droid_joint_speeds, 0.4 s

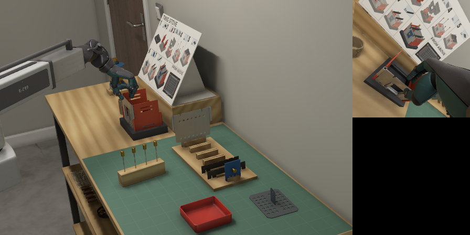R joints -21 87 172 -32 -67 49, 755 177 156, -6 -11 -99, 92 -40 -1, 22, tips 15 29 122, 24 66 123, 6 67 123, -8 30 72, -18 31 64. Torso joints 706. Base. Camera -549 -1551 964, 61 68 -39, 71 -69 -9

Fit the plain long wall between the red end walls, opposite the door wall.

[0.15, 0.08, 0.025, -0.16, -0.33, 0.51, 0.74, 0.000, 0.000, 0.000, 0.000, 0.000, 0.000, 0.000, 0.000, 0.000, 0.001, 0.001, 0.007, -0.002, 0.003, 0.006, 0.000, 0.000, 0.000, 0.000]
